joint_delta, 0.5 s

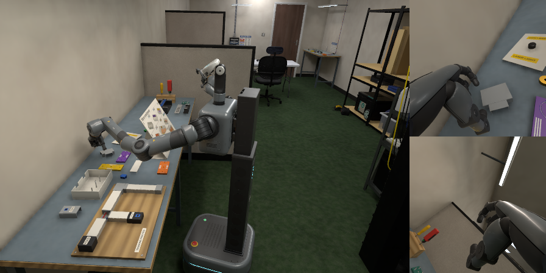R joints -30 48 53 132 4 -50 37, 371 -652 1194, 50 -72 -48, 48 -23 85, 31, tips 17 14 108, 27 79 110, 6 44 75, -13 40 67. L joints 58 36 -38 66 69 -64 6, 744 148 886, -11 -19 -97, -90 43 2, 35, tips 17 -11 113, 27 -82 114, 6 -44 75, -13 -40 66. Torso joints 581. Base. Camera -262 1304 1626, 26 -87 -42, -96 -30 2

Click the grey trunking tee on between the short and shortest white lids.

R500500500499500500500500t500500500i500500500m500500500r500500500 L513473491451491523489501t500500499i500500500m500500501r500500500
